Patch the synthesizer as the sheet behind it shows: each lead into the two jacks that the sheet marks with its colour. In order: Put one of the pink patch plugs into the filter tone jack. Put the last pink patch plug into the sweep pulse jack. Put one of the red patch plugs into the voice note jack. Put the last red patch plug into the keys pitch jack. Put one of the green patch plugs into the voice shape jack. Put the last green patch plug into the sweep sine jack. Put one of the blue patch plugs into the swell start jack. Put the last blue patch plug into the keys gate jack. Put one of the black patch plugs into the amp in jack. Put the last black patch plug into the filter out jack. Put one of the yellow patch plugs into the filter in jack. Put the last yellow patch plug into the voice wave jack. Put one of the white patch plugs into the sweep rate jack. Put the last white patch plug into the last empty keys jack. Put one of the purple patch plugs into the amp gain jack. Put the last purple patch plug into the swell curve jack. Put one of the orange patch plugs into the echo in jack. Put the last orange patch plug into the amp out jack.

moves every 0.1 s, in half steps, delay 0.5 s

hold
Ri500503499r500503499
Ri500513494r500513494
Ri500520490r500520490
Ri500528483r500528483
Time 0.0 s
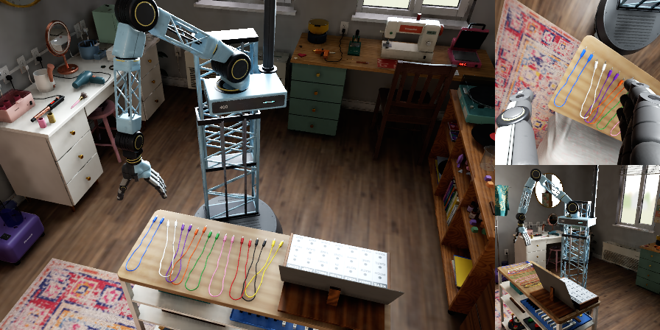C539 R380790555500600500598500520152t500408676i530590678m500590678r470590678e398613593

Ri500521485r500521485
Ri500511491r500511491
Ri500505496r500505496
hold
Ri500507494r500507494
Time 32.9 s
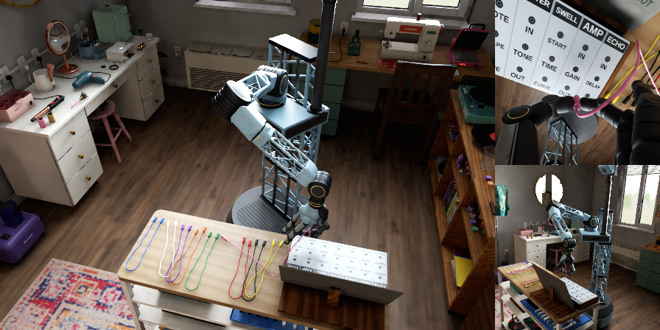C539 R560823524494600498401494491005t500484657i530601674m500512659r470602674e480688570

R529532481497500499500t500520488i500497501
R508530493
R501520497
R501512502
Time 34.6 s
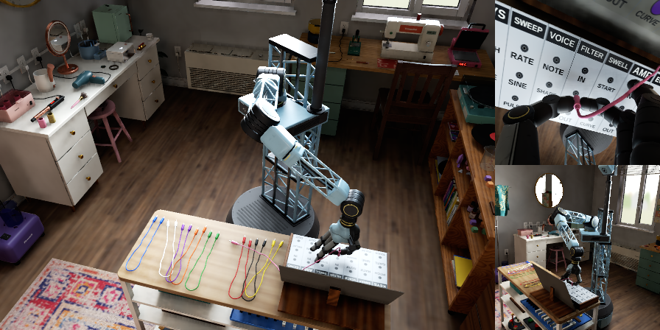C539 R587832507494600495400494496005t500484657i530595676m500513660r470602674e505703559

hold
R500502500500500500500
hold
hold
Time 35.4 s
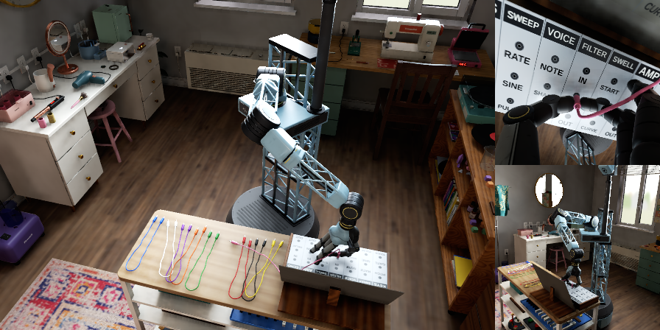C539 R587835507494600496400494496005t500484657i530595676m500513660r470602674e505705559

R503516501
R503520501
R503524501
R502524499
R502522499
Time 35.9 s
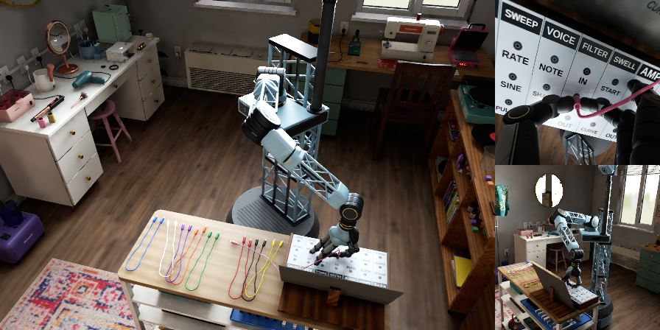C539 R587837507494600495400494496005t500484657i530595676m500513660r470602674e506706559

hold
R500514500
R500508500
R500504500
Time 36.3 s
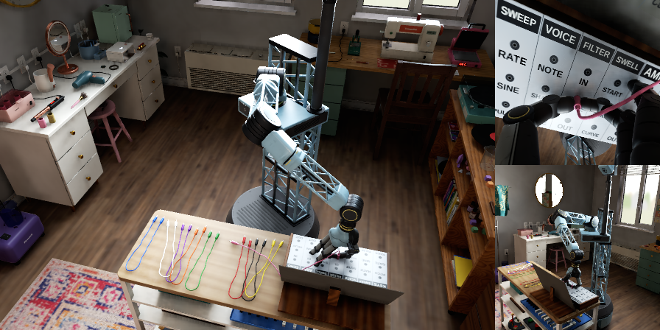C539 R587838507494600495400494496006t500484657i530595676m500513659r470602674e506707559

R500502500t500519489r500504498
R500502500t500513492i500506497m500476485r500514491
Rt500502498i500519490m500493495r500516489
R500502500t500494501i500520489m500506500r500511492
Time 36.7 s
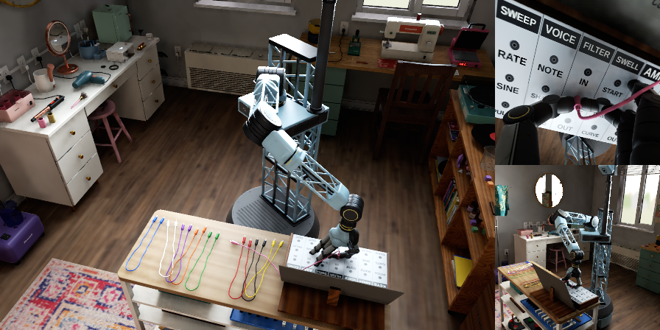C539 R587838507494600495400493496006t500484656i530595676m500513659r470602674e507707559

Rt500493501i500519487m500508501r500512490
Rt500493502i500512491m500508502
Rt500496501i500509492m500505501r500505496
Rm500501500r500503497
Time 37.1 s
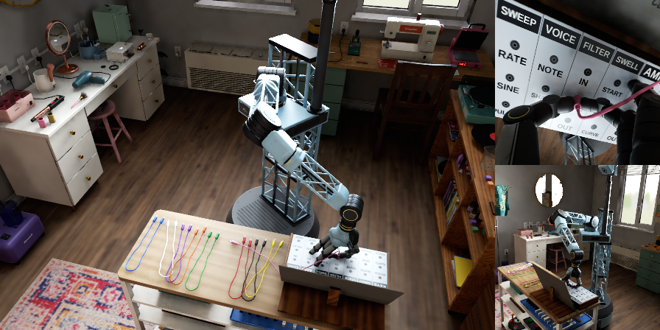C539 R587838507494600495400494496005t500484657i530596675m500513659r470606671e506707559

hold
hold
Rt500501500
hold
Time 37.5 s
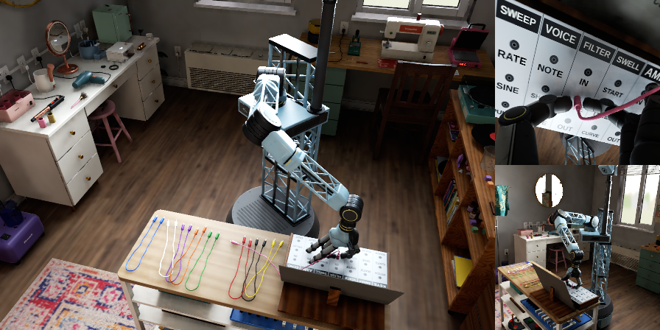C539 R587839507494600496400494496018t500478657i530619662m500520660r470622660e506707559

hold
R500490500
R500474500
R498440501
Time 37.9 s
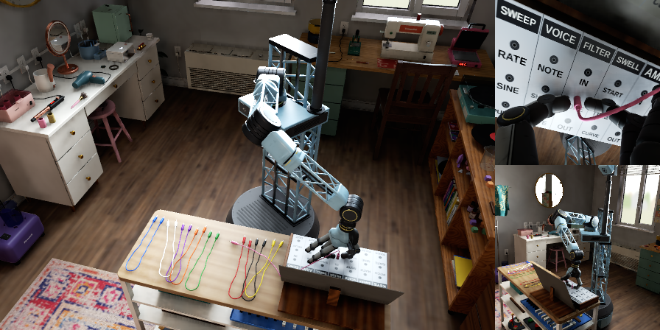C539 R587838507494600495400494496021t500477658i530624657m500521660r470624657e506707559

R499408503
R497386503
R492384503
R465406510503494501500
R437434518503486501500
R405466525503480501500
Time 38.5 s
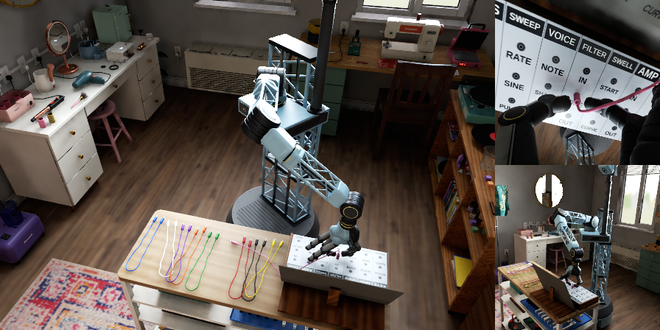C539 R587832507495600495400494496020t500478658i530624657m500521660r470624657e505703559

R384488531501476504500
R374500534501474504500
R374500534503472503500e398484547
R374500534503472503500e400486553
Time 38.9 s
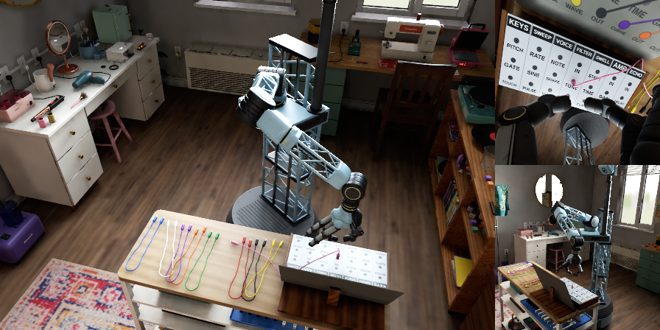C539 R584809508494600495400494494020t500478658i530624657m500521660r470624657e499688564

R374500534501472504500e406482557
R375500536501472504500
R375500536501472504500
R374502534501472504500
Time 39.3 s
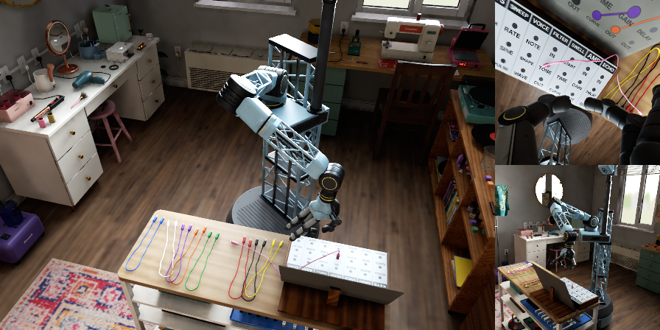C539 R561805514493600494403492478020t500478658i530624657m500521660r470624657e480680572

R374500534501474504500
R374502534501474502500
R378506533499472503500
R390526531499472504500
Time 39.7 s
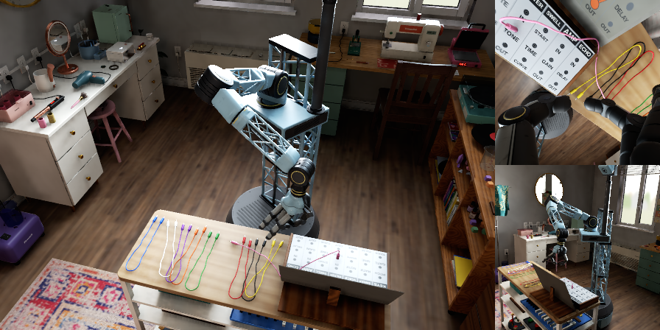C539 R531805523493600493411491455020t500478658i530624657m500521660r470624657e454676588

R408550527499474504500
R428582519499474503500e455552522
R442602516499474503500e462570505
R452608513499474503500e470570498
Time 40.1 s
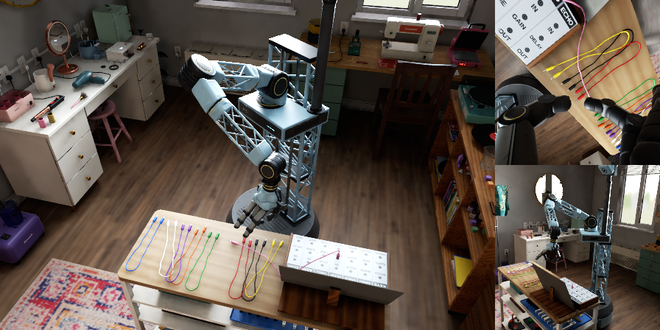C539 R507805529493599492421489440020t500478658i530624657m500521660r470624657e441673600

R461596510499478503500e479560495
R474566509499484503500e488542496
R487534505499492503500e493522498
R494512502e497508499
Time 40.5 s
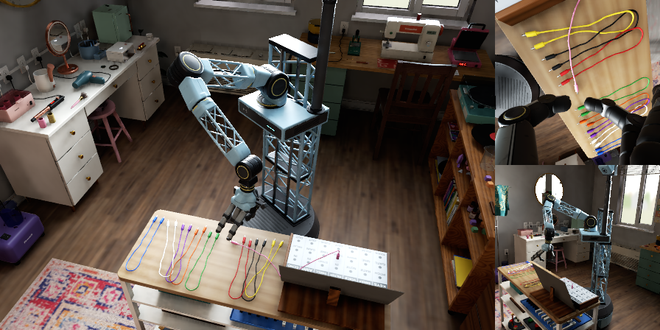C539 R487816535493599490436488425020t500478658i530624657m500521660r470624657e430678611

hold
hold
hold
R500506500
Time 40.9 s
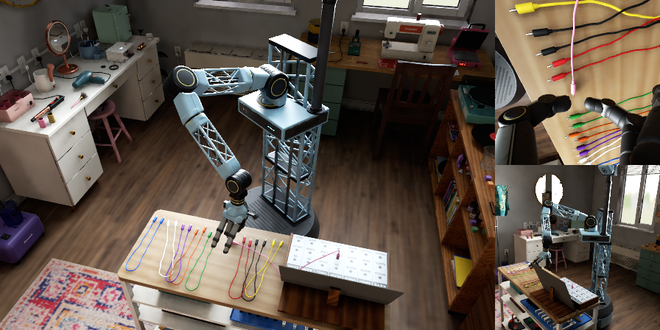C539 R478836537493599488450487415020t500478658i530624657m500521660r470624657e424692610

R500516500500498500500
R500534500
R501546502500498500500
R503548501
R500542500
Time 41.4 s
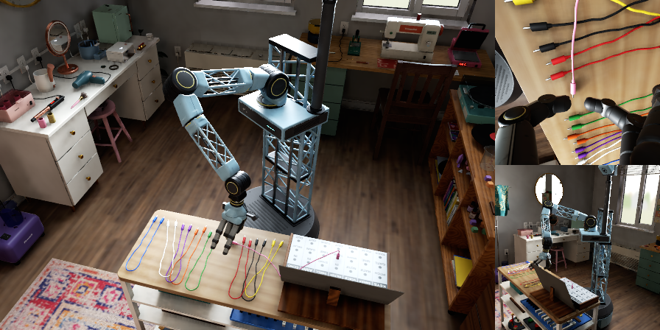C539 R478837537493599488450486415020t500478658i530624657m500521660r470624657e424692610

R501532502
R500522500e496522499
R500514500500498500500
R501508502
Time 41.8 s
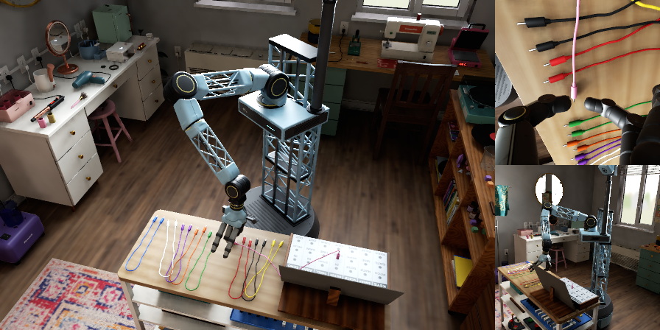C539 R478843537493599488451486414020t500478658i530624657m500521660r470624657e424697608

hold
hold
R498500501
Rt500503500m500497500
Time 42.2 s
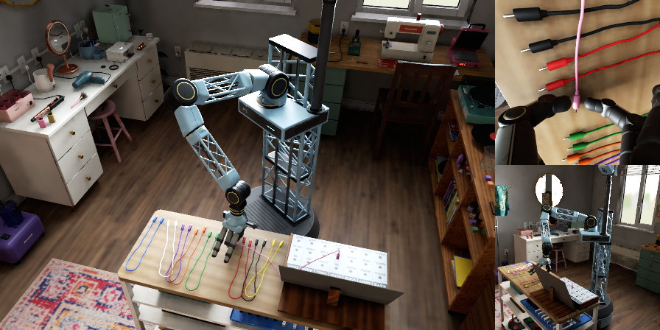C539 R478851537493599488451486414020t500478658i530624657m500521660r470624657e424703606

R500500500t500504500m500495500
Rt500504500m500495500
Rt500504500m500495500
Rt500503500m500495500
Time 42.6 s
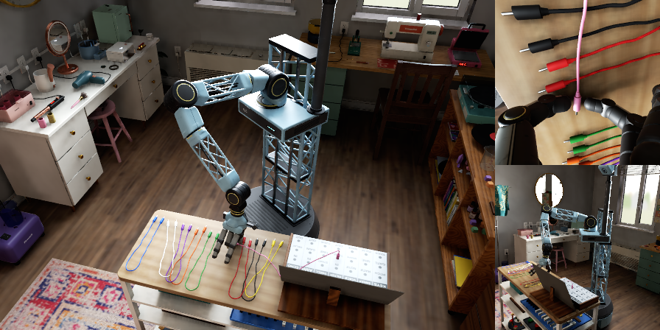C539 R478852537493599488452486413020t500478658i530624657m500521660r470624657e424704606

Rt500503500m500495500
Rt500504500m500495500
Rt500500499m500498499
Rt500503497i500496504m500493495r500495504
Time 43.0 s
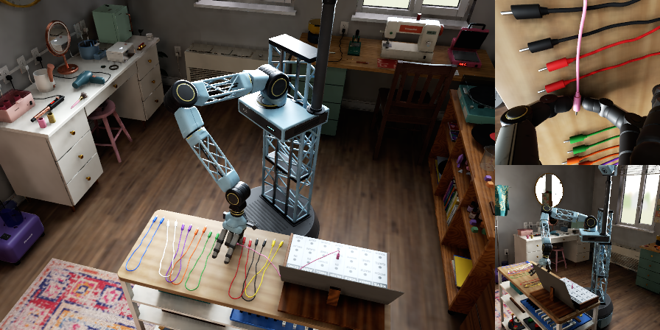C539 R478852537493599488452486413013t500481658i530624657m500517660r470624657e424704606

Rt500506495i500493506m500489492r500493506
R500496500t500506496i500493506m500490494r500492506
R500488500t500506497i500492506r500492506
R500470500i500492506m500489495r500492506
